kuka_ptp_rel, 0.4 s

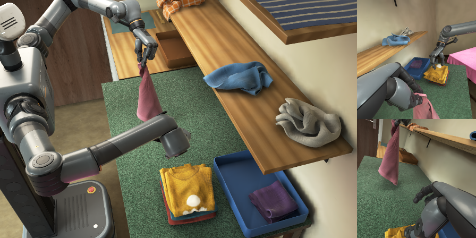R joints 47 95 -45 100 135 -62 -36, 531 -322 194, -15 24 -96, 63 77 9, 37, tips 17 10 124, 27 82 125, 6 43 75, -13 40 66. L joints 98 75 -72 116 125 -48 21, 506 8 349, -27 -36 -89, -69 72 -8, 0, tips 14 -37 124, 24 -51 125, 6 -45 64, -14 -43 56. Torso joints 573. Base. Camera 345 -1092 1070, 19 71 -68, 96 -28 -2

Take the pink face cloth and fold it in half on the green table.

R: GRIP(36.4)
L: PTP_REL {A1 -2.59, A2 0.88, A3 0.68, A4 -0.08, A5 3.10, A6 3.01, A7 1.88}
